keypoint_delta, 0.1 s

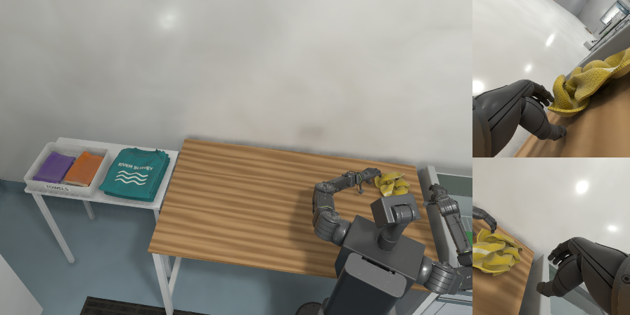R 990 1457 1184, 11 90 43, 23 -44 87, 44, tips 12 11 104, 17 68 106, 3 68 105, -10 68 102, -23 70 92. L 822 1619 1417, 61 75 27, -68 67 -31, 48, tips 13 -9 104, 18 -69 105, 3 -70 105, -11 -70 102, -23 -72 92. Base. Camera 1651, 2 72 69, 100 -3 0

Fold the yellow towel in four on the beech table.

R500500500499502496501498504t500500500i500500500m500500500r500501500 L506500500503497502496503499t500499500i500500500m500500500r500500500l500500500 B500500500
